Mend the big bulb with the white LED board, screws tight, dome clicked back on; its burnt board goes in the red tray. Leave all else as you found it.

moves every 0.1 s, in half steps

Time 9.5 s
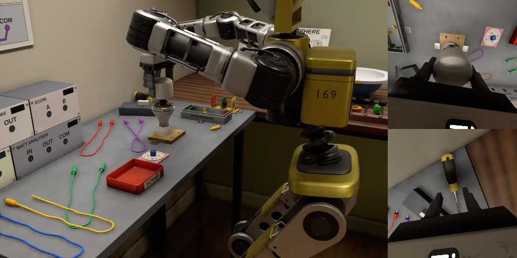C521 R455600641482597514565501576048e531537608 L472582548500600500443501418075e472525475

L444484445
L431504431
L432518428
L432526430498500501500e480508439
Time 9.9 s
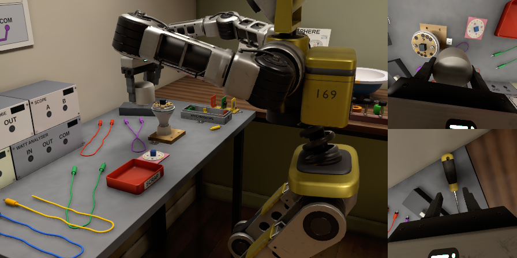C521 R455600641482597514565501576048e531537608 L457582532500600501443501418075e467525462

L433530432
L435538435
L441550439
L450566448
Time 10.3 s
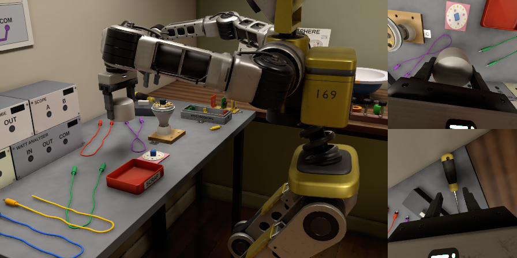C521 R455600641482597514565501576048e532537608 L444592519500600500443500418075e463530451

L458578458
L471588471
L482592484
L493578494
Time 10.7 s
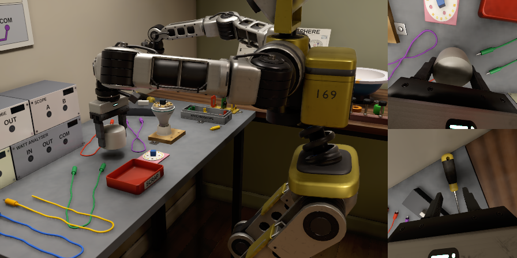C521 R455600641482597514565501576048e532537608 L438611513500600500443500418075e461539447

L497560499
L500536500
L500520500
hold
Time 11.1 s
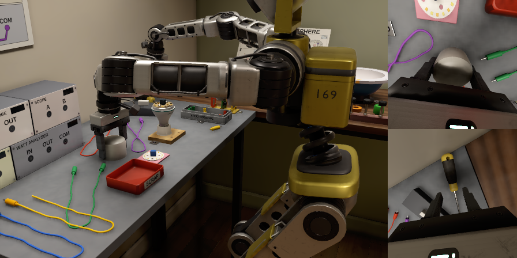C521 R455600641482597514565501576048e531537608 L438617513500600500443500418075e461544447

hold
hold
L502506499500500500523
hold
hold
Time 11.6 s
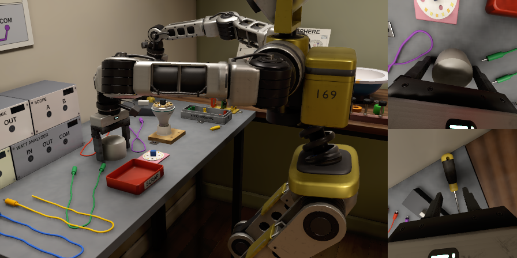C521 R455600641482597514565501576048e531537608 L438618513501600500443501418098e461545447

hold
hold
hold
L500474500e501480497
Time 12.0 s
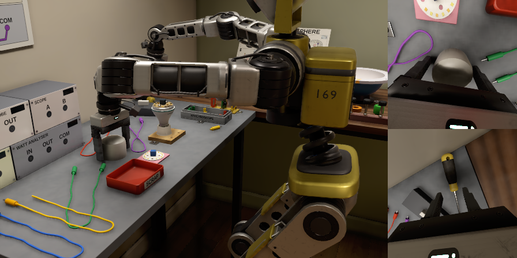C521 R455600641482597514565501576048e531537608 L438618513500600500443500418098e461544447

L500448500e502466495
L500430500
L503422505502500499500
L511414519505502497500
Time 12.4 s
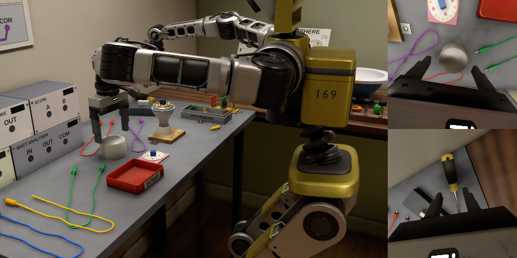C521 R455600641482597514565501576048e531537608 L438604514500600501443501418098e462537446

L521414532506502495460
L528416542506502495460
L531420547507502497477
L532424551507502497500
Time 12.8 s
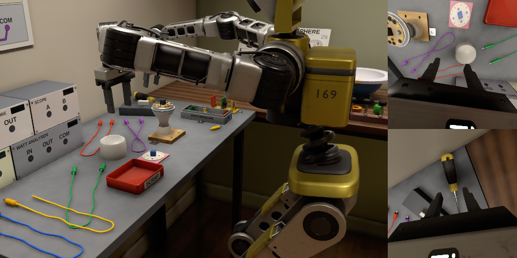C521 R455600641482597514565501576048e531537608 L445584523504600507442508419058e463530449

L534426555505502496500
L537426556505502496500
L537426556507502497500e520464544
L534426555507502497500
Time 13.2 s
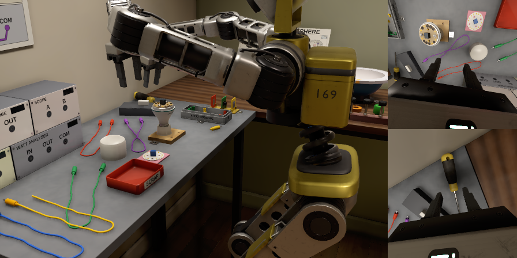C521 R455600641482597514565501576048e531537608 L453568535507599511441513420054e467523459

L534426555507502497500
L536428554507502497500
L536426554507502497500
L536426554506502495500
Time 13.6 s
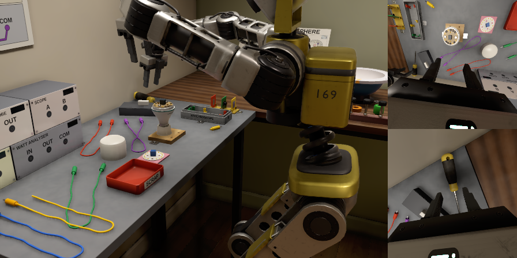C521 R455600641482597514565501576048e531537608 L460551547510598516440519422054e473517469

L533430553506502495500
L526444543505500497500
L521458530505500497500
L512478516
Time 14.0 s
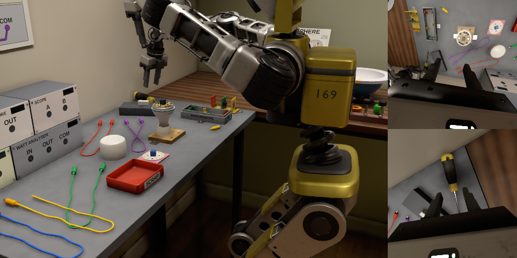C521 R455600641482597514565501576048e531537608 L466540555513597520440523423054e481513480

hold
L498500501
hold
hold
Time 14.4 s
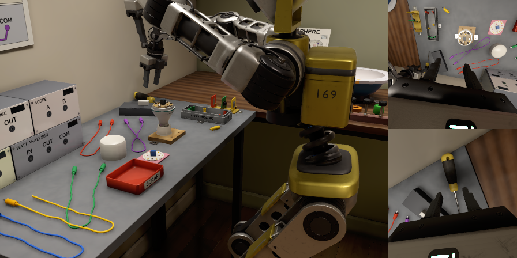C521 R455600641482597514565501576048e531537608 L466540555513597520440523423054e482512481

R504520498
R504542500
R500554504500502500500
R492554506
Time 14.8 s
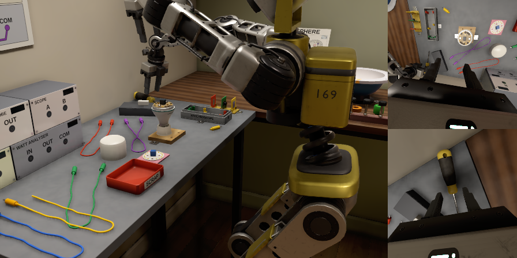C521 R455609641482597514566501575048e531541608 L466540556512597520440523423054e482512481

R491548504
R492540506
R494530505
R497522503
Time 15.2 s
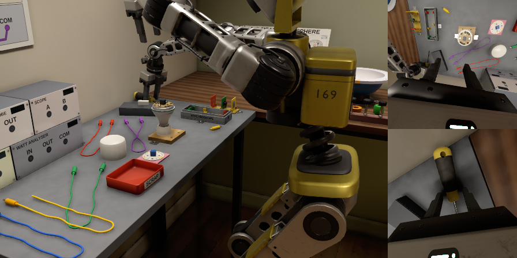C521 R453617642482597514566501575048e527547605 L466540555512597520440523423054e482512481

R498510501
hold
hold
R500500500500500500460
R500500500500500500460
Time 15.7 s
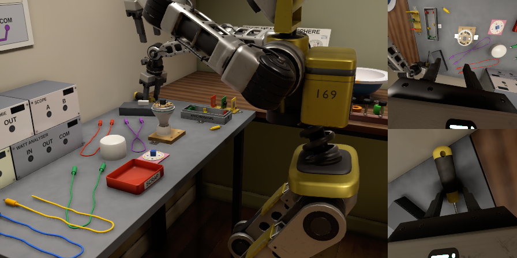C521 R453618643482597514566501575048e527548605 L466540555512597520440523423054e482512481

R500500500500500500460
R500500500500500500490
R500500500500500500490
R500500500500500500490
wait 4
R510480493
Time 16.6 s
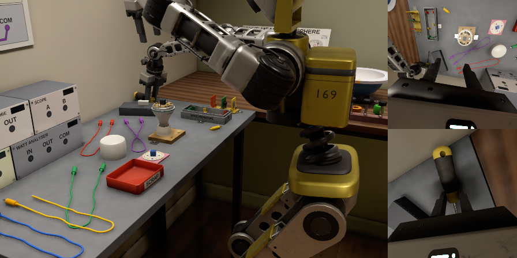C521 R453618642482597514566501575029e527548605 L466540555512597520440523423054e482512481

R519460489e537454523
R521448488500494504500
R514452487498488510500
R505458487499482516500
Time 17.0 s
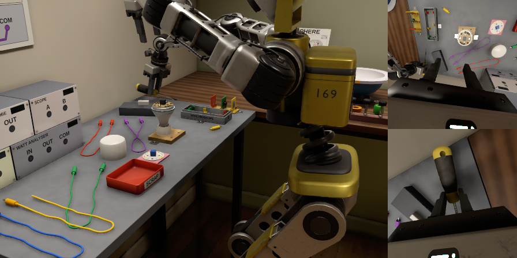C521 R457607640476596513561505579029e536539611 L466540555512597520440523423054e482512481

R498462481497478523500
R498462472497474526500
R500460462497474528500
R502458453499474527500
